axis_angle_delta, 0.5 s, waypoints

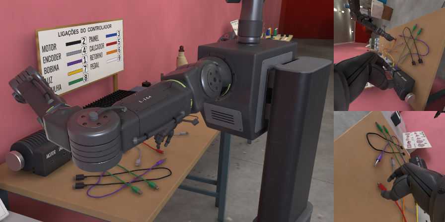R 460 -130 35, 26 0 -97, 7 100 1, 17, tips 13 19 104, 13 60 105, 5 36 62, -8 33 56, -18 33 50. L 452 370 278, 57 -5 -82, 9 100 0, 18, tips 12 -18 104, 13 -60 106, 6 -37 62, -8 -34 55, -18 -33 50. Base. Camera -392 897 652, 59 -73 -33, -77 -63 2

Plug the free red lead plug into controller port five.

right position: 0.7 0.1 -2.3; rotation: 0.11 -0.13 0.99 2.5; thumb: 0.0 -0.1 0.0; index: 0.1 0.0 0.0; middle: 0.0 0.0 0.0; ring: 0.0 0.0 0.0; little: 0.0 0.0 0.0
left position: 0.0 0.0 0.0; gripper: 1.7; thumb: 0.0 0.0 0.0; index: 0.0 0.0 0.0; middle: 0.0 0.0 0.0; ring: 0.0 0.0 -0.1; little: 0.0 0.0 0.0
base: 0.0 0.0 0.0
